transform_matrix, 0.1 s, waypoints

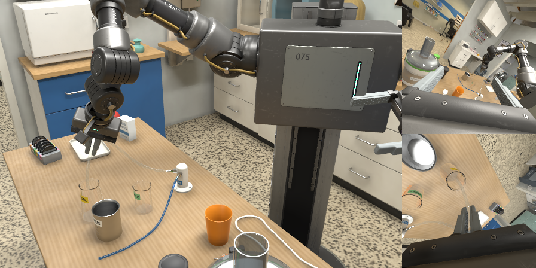R 319 -593 191, -24 -41 -88, 25 -90 35, 7. L 421 50 364, 26 -96 -7, -88 -27 39, 110. Camera 1096 -142 665, -87 -17 -45, -19 98 -1
right matrix: 0.939 0.246 -0.242 0.319 0.131 -0.903 -0.409 -0.593 -0.319 0.352 -0.880 0.191; gripper: 0.007
left matrix: 0.393 -0.881 0.264 0.421 0.041 -0.270 -0.962 0.050 0.919 0.389 -0.070 0.364; gripper: 0.110

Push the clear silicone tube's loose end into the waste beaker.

right matrix: 0.935 0.248 -0.252 0.331 0.129 -0.903 -0.409 -0.593 -0.329 0.350 -0.877 0.146; gripper: 0.000
left matrix: 0.393 -0.881 0.263 0.420 0.041 -0.269 -0.962 0.049 0.919 0.388 -0.070 0.365
